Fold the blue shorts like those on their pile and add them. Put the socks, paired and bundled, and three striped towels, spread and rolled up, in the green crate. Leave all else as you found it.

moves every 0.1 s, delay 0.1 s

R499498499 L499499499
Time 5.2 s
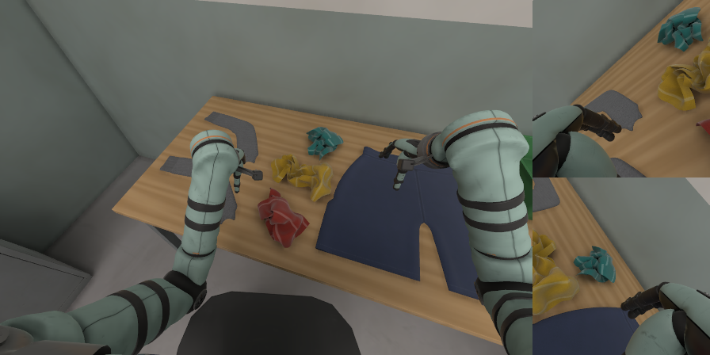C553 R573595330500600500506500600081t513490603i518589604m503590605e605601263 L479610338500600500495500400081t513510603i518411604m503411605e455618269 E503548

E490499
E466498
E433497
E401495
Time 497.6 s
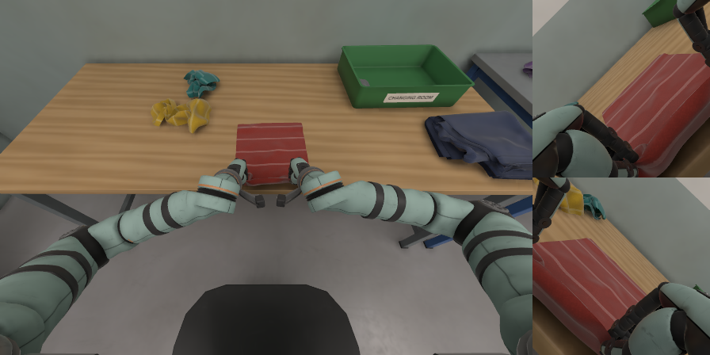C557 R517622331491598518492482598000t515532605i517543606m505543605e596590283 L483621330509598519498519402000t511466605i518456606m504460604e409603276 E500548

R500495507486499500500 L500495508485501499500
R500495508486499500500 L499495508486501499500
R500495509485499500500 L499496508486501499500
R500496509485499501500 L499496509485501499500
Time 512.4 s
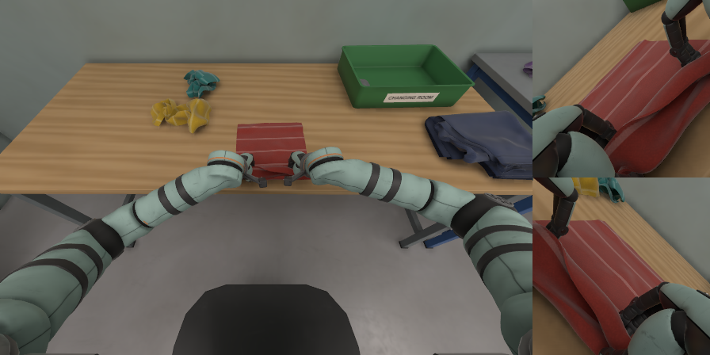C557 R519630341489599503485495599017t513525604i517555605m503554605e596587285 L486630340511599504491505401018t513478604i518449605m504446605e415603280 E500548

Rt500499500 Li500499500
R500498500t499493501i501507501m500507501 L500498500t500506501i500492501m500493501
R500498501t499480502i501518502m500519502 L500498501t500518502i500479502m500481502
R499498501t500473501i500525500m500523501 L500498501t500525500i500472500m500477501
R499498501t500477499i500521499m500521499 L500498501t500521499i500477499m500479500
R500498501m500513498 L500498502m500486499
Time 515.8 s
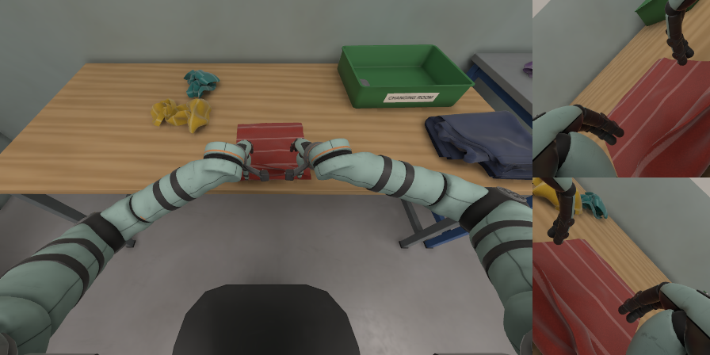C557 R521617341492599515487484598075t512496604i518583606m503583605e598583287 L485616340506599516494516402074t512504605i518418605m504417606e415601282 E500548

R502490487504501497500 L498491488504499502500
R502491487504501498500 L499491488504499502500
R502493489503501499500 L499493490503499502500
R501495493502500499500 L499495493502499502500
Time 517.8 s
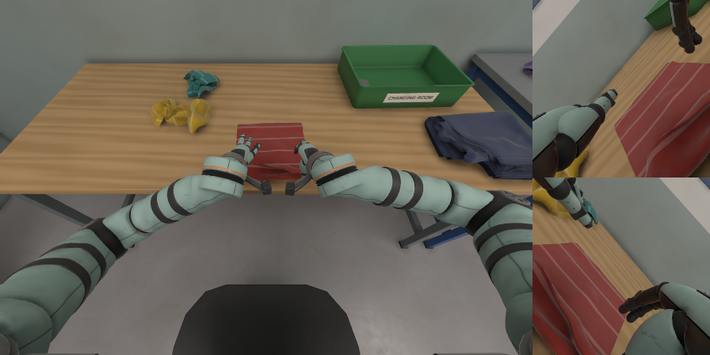C557 R522612335497597524488476596073t520499606i518585605m503584605e599584285 L484612334501597524495524403024t547413563i522383585m503371585e416603280 E500548

Rt534569466i504530479m500540483 Li501496495
Rt503567461i503520484m501529487
Rm501516489
Rt483522487i501505495m500508492 Li500497496
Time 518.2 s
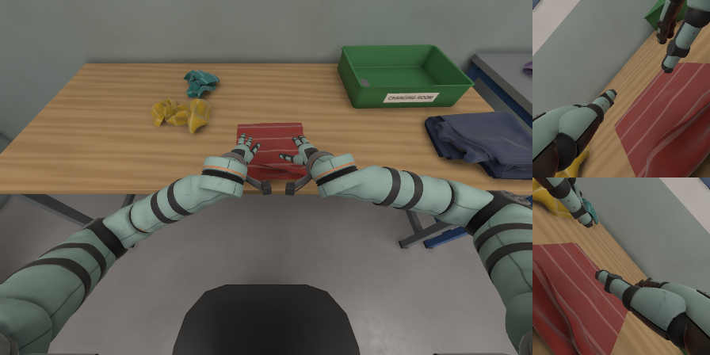C557 R522612335497597524488476596035t563573570i522617585m504623592e599584285 L484612334501597524495524403024t547413563i522382585m503371586e416603280 E500548

Rt489508497m500505494
R500499499t493504499 L500499498i500501500
R500502497 L500502496501500500500i500498497
R500505495501500500500t498501499 L501505494
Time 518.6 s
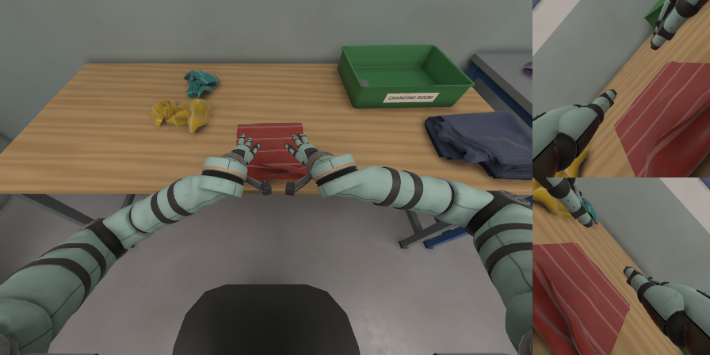C557 R522612335497597524488476596026t548586564i522621582m504628586e599584285 L484612334501597524495524403023t547413563i522383586m503371586e416603280 E500548

R500509492502500500500 L501509492502501499500
R501512491502499500500 L501512491
R501513491 L501513490502501500500
R501513491502500500500 L501513491502501500500
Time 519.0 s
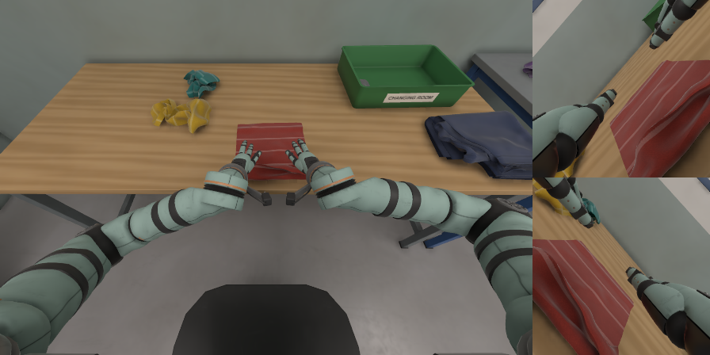C557 R523617332497596526488473596025t546587563i522621582m504629585e600587283 L485617331502596527495527404024t547413563i522382585m503371586e415605278 E500548

R500514492 L500514492502501500500e493501496
R500514493502499500500 L500514492502500500500e494501496
R500514493502499500500 L500514492502500499500
R500514493502500501500 L500515493
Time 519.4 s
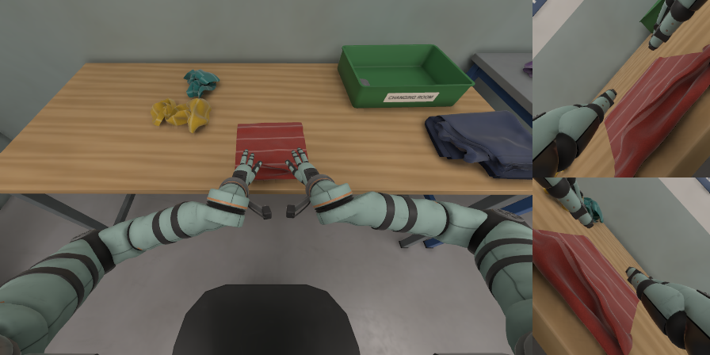C557 R523624329497596529487471595025t547587563i522621582m504629585e601590279 L485623327502595530494530405024t547413563i522382585m503371586e412606275 E500548

R500515493 L500515494501501500500
R500515495501500500500e501503496 L500515494502501500500
R500515496501499500500e501502497 L500515495
R500515496501500500500e500504496 L500515496501500500500
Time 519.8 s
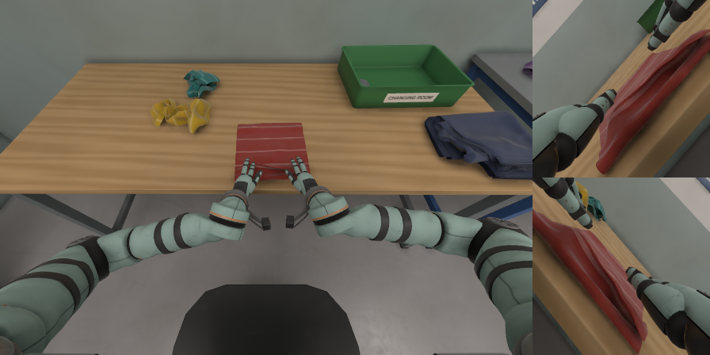C557 R523631327496595531487469594025t547587563i522621582m504629585e601593276 L485631325503595532493532406024t547413563i522382585m503371586e410607272 E500548

R500515497501500500500 L500515498
R500514499 L500514499
R500511499 L500511500
R500507500 L500507500
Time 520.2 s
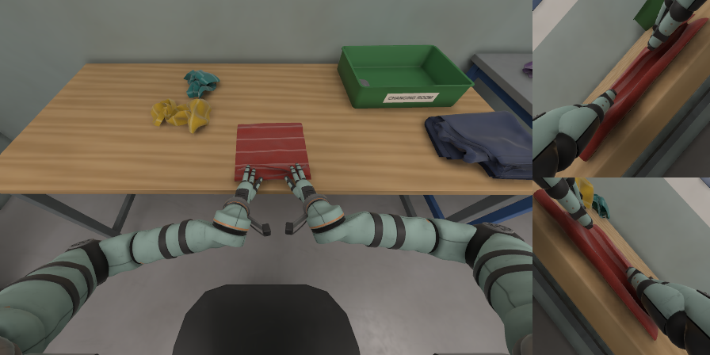C557 R523638326496595532487468594025t547587563i522621582m504629585e601595274 L485638325502595533493533406024t547413563i522382585m503371586e410608270 E500548

R500503500 L500503500
Le499498504
hold
hold
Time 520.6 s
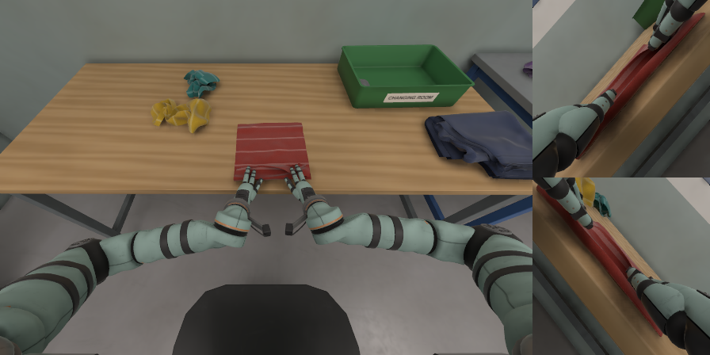C557 R523639326496595532487468594025t547587563i522621582m504629585e601596274 L485640325502595533493533406024t547413563i522382585m504371586e410607271 E500548

hold
hold
R499499502 L499498501
R499499504 L499498504
R499498507 L499499507
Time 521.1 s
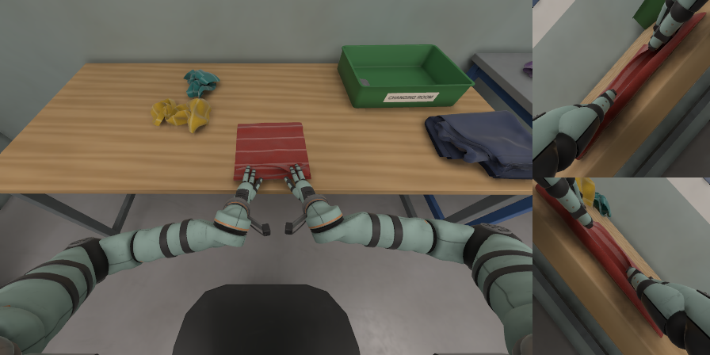C557 R523639327496595532487468594025t547587563i522621582m504629585e601596274 L485639326502595533493533406024t547413563i522382585m504371586e409607271 E500548

R500498509 L500499509
R500498509 L500498509
R500498509e498495507 L499498509
R499498509e498495507 L499498509
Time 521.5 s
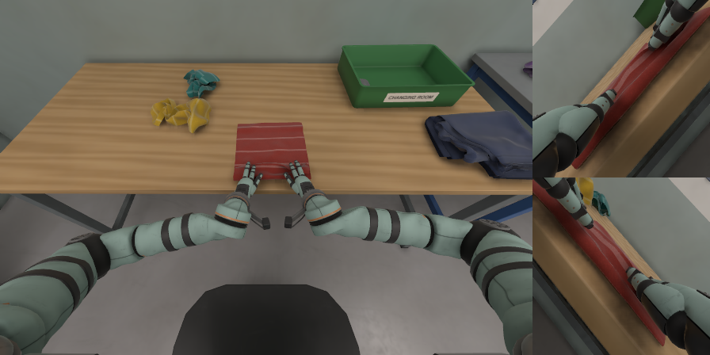C557 R523639331496595532487468594025t547587563i522621582m504629585e600595276 L485639330502595532493532406024t547413563i522382585m504371586e410606273 E500548

R499499509e497496506 L499498509
R499499509e497497505 L499498509
R500498509e498497505 L499499509
R500498509e498497505 L500498509
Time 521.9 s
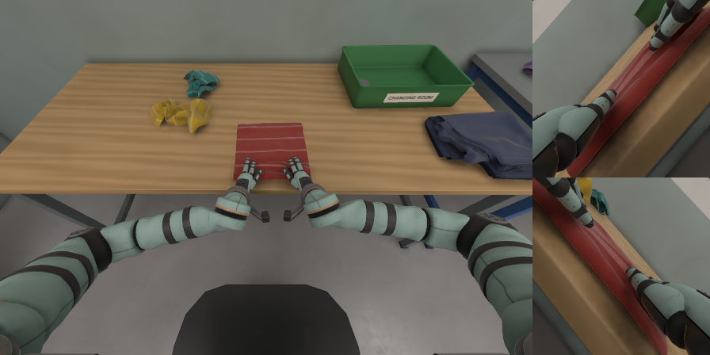C557 R523640335496595532487468594025t547587563i522621582m504629585e599593278 L485639334502595532493532406024t547413563i522382585m504371586e410604275 E500548

R500498509e497497505 L500498509
R499498509e497497505 L499498509
R499498509e497497506 L499498509
R499498509e497497506 L499498509
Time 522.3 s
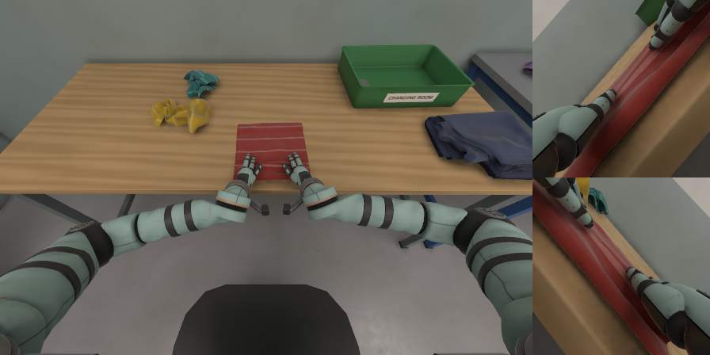C557 R522640339496595532487468594025t547587563i522621582m504629585e598592280 L485639338502595532493533406024t547413563i522382585m504371586e411603278 E500548

R499498509e497497505 L499498509501499500500
R500499509e497497504 L499498509
R500498508e497498504 L500498508
R499498507e497498504 L500499506
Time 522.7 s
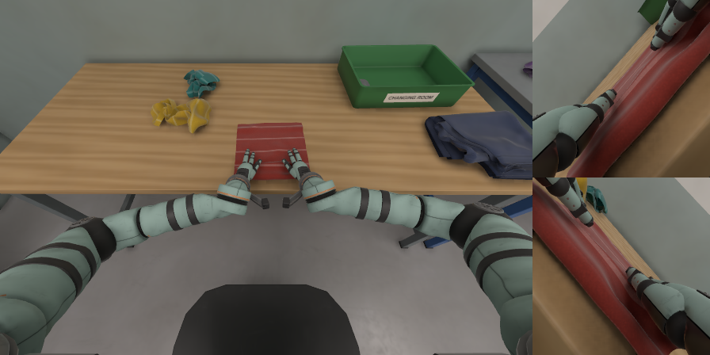C557 R522640344496595532487468594025t547587563i522621582m504629585e597591282 L484639343502594533494533406024t547413563i522382585m504371586e412601280 E500548

R499498505501500500500e497499503 L499499504
Re499499502 L499498502
hold
hold
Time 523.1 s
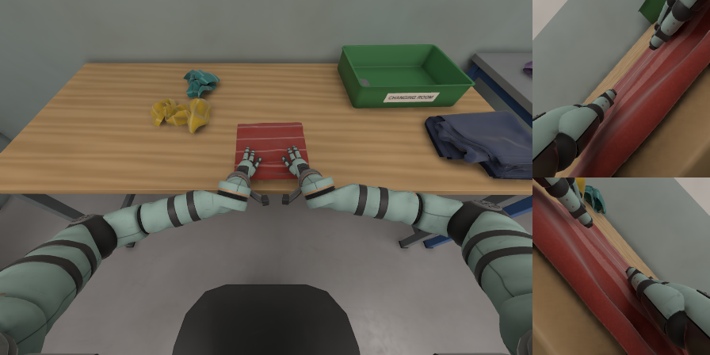C557 R522639346496594533487467594025t547587563i522621582m504629585e596590283 L484639345502594533494533406024t547413563i522382585m504371586e412600281 E500548

hold
R500492500499500500500 L500492500499500500500
R501484501498500500500 L499485502498500500500
R502477503497500500500 L498478503497501500500e497488510
R502472504496500500500 L498472504496501500500
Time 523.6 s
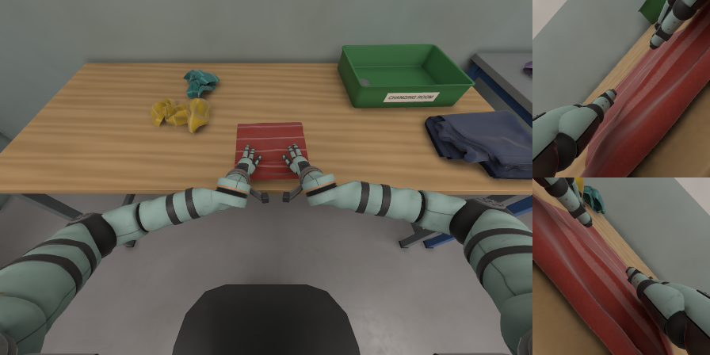C557 R523636346496595531487469594025t547587563i522621582m504629585e597588284 L484636345502595532494532405024t547413563i522382585m504371586e412600281 E500548

R504470505495501499500 L497470505494500500500
R506470506494501499500e504478511 L494471505493499500500
R508471506494501499500e505475511 L492471505494499500500
R510472506494501499500 L490472506494499501500
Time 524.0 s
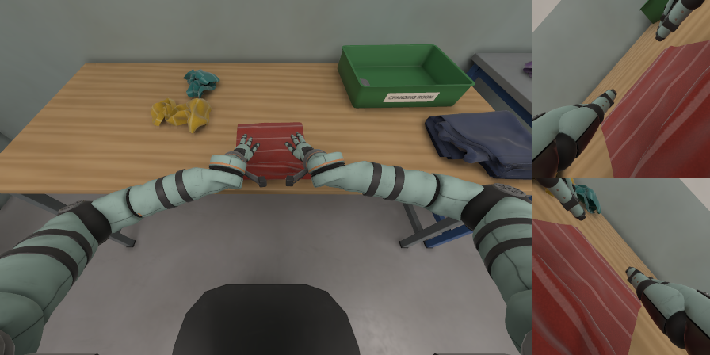C557 R524624349497597524487476596025t547587563i522621582m504629585e598580288 L482624347502597524494524403024t547413563i522382585m504371586e410594286 E500548

R512473507493501499500 L487473506493499501500
R514473507493501499500 L485474506493499500500e493482509
R515474507494501500500 L484475506494499500500e492481508
R516477506494501500500 L483477505495499501500
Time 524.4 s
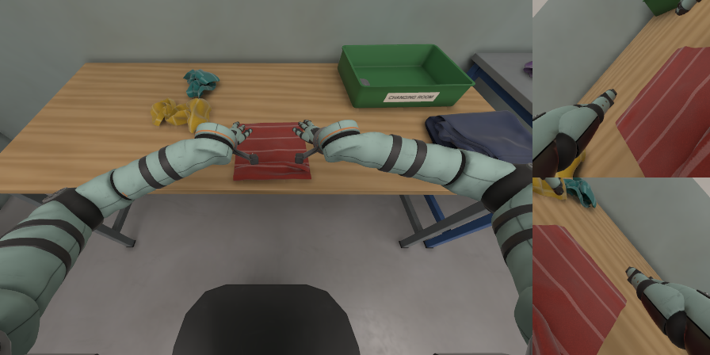C557 R530613352498599514489486598025t547587563i522621582m504629585e601570291 L477613350502599514495514401024t547413563i522382585m504371586e408587290 E500548

R513482505495501499500 L486482504496499501500
R509487503497501499500 L490487503497499500500
R505493501 L494492501
hold
